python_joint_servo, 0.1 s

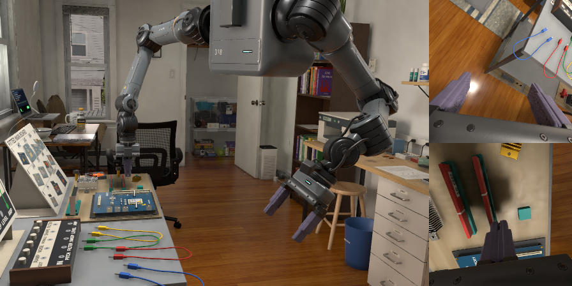R joints 24 90 -91 97 -22 -5 25, 162 -570 78, 1 2 -100, -92 39 0, 2. L joints -54 3 38 129 -62 -23 -137, 192 330 171, 53 -28 -80, -8 -96 28, 94. Torso joints 612. Camera 858 932 517, -60 -78 -18, -80 60 3
right.servo_j([0.412, 1.576, -1.596, 1.694, -0.377, -0.087, 0.440])
right.gripper.move(0.002)
left.servo_j([-0.934, 0.060, 0.667, 2.245, -1.078, -0.397, -2.397])
left.gripper.move(0.094)
torso.move(0.612)

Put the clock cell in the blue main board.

right.servo_j([0.450, 1.535, -1.542, 1.760, -0.469, -0.163, 0.497])
right.gripper.move(0.000)
